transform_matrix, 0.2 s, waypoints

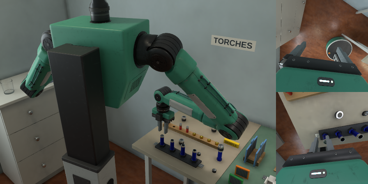R 301 -154 875, 0 0 -100, -25 -97 0, 27. L 453 479 993, 0 0 -100, 0 -100 0, 110. Base. Camera -763 -580 1661, 79 42 -44, 45 -89 -4
right matrix: 0.968 -0.250 0.001 0.301 -0.250 -0.968 0.001 -0.154 0.001 -0.002 -1.000 0.875; gripper: 0.027
left matrix: 1.000 0.000 -0.002 0.453 0.000 -1.000 -0.001 0.479 -0.002 0.001 -1.000 0.993; gripper: 0.110
base: 0.000 0.000 0.000

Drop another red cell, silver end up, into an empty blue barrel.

right matrix: 0.968 -0.252 0.004 0.399 -0.252 -0.968 0.006 -0.132 0.003 -0.007 -1.000 0.873
left matrix: 1.000 0.000 -0.001 0.453 0.000 -1.000 -0.001 0.479 -0.001 0.001 -1.000 0.993
